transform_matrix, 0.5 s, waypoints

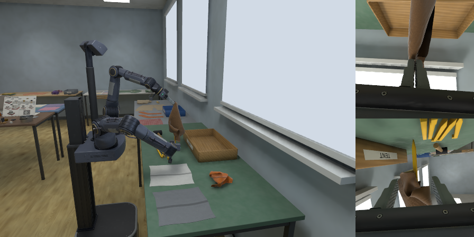R 529 -189 117, 23 94 -24, -97 23 0, 60. L 552 -27 398, 75 -6 -66, 8 100 0, 2. Base. Camera 312 -1622 688, 17 95 -25, 99 -17 0
right matrix: -0.057 -0.973 0.226 0.529 -0.233 0.233 0.944 -0.189 -0.971 0.001 -0.240 0.117; gripper: 0.060
left matrix: -0.660 0.083 0.746 0.552 0.056 0.997 -0.062 -0.027 -0.749 0.001 -0.663 0.398; gripper: 0.002
base: 0.000 0.000 0.000

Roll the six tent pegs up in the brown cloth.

left matrix: -0.660 0.083 0.747 0.552 0.056 0.997 -0.062 -0.027 -0.749 0.001 -0.662 0.398; gripper: 0.006
